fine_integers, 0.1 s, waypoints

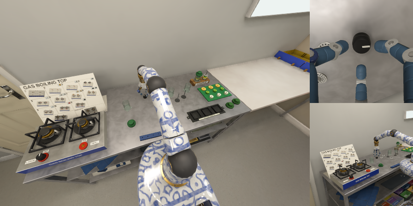R 690 9 911, 2 -1 -100, 95 32 2, 45, tips 0 -30 146, 26 16 147, -26 15 147. Base. Camera 13 128 1596, 61 -19 -77, -31 -95 0
68998,900,91105,18155,25337,122,4495,0,-3043,14626,2634,1569,14654,-2641,1491,14677,0,0,0

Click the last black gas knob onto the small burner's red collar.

68993,901,90957,17786,25776,0,4477,0,-3120,14612,2610,1569,14659,-2617,1491,14681,3,-47,-1
